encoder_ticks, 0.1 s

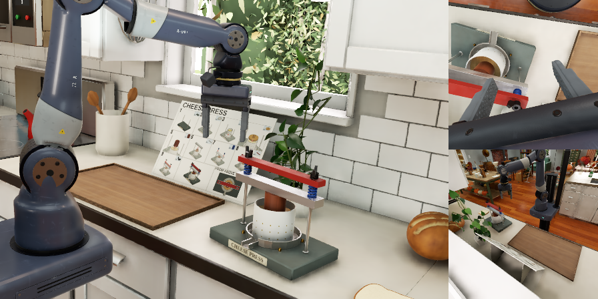R joints 30 15 83 0 81 126, 401 -199 292, 1 -1 -100, -41 91 -1, 80. Torso joints 588. Base. Camera -503 -894 539, 77 59 -24, 62 -78 7
2392,2217,2997,2047,2971,3477,80,588,0,0,2048

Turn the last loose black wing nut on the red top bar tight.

2403,2196,3019,2046,2972,3467,80,588,0,0,2048
